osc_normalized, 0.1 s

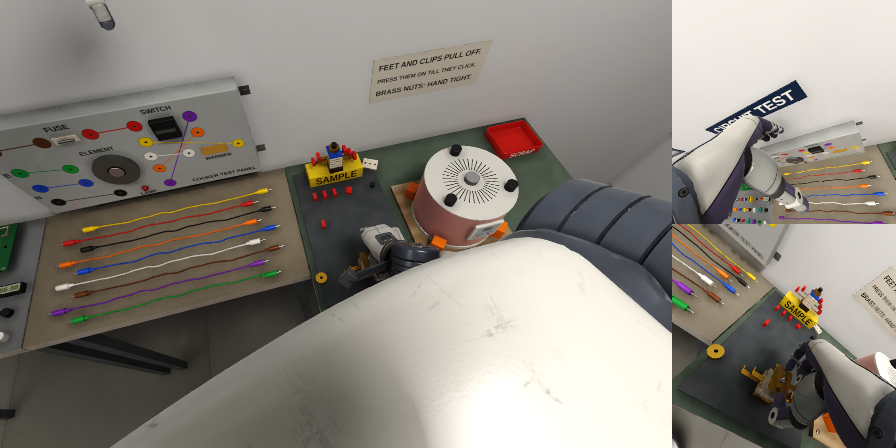R 300 -264 857, 0 0 -100, 95 -31 0, 23, tips 17 21 107, 17 73 107, 7 45 63, -10 43 56, -22 42 51. L 624 -35 1322, 0 0 -100, -100 0 0, 96, tips 15 12 123, 21 -106 124, 4 -106 125, -13 -107 122, -28 -104 102. Base. Head -34 60. Camera 105 -37 1523, 41 -28 -87, -56 -83 0

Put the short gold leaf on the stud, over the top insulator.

[-0.001, -0.001, -0.017, 0.000, 0.000, 0.000, 0.83, 0.000, 0.000, 0.000, 0.000, 0.000, 0.000, 0.000, 0.000, 0.000, 0.000, 0.000, 0.000, 0.000, 0.000, 0.000, 0.000, 0.000, 0.000, 0.000, 0.000, 0.000, -1.00, 0.000, 0.000, 0.000, 0.000, 0.000, 0.000, 0.000, 0.000, 0.000, 0.000, 0.000, 0.000, 0.000, 0.000, 0.000, 0.000, 0.000, 0.000, 0.000, 0.000]
